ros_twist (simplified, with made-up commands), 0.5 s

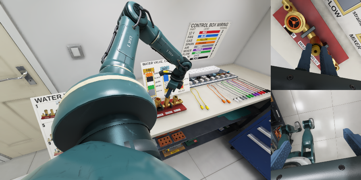R 308 -280 368, 0 0 -100, 0 -100 0, 110. L 403 447 135, -9 10 -99, 78 63 -1, 18. Base. Head 71 38. Camera 57 82 532, 26 74 -62, 95 -33 0

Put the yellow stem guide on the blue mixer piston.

right_twist: {linear: {x: 0.000, y: 0.000, z: 0.000}, angular: {x: 0.00, y: 0.00, z: 0.00}}
right_gripper: {position: 0.110}
left_twist: {linear: {x: 0.000, y: 0.000, z: -0.010}, angular: {x: 0.00, y: 0.00, z: -0.02}}
left_gripper: {position: 0.033}
cmd_vel: {linear: {x: 0.000, y: 0.000}, angular: {z: 0.000}}
head: {pan: 0.00, tilt: 0.00}
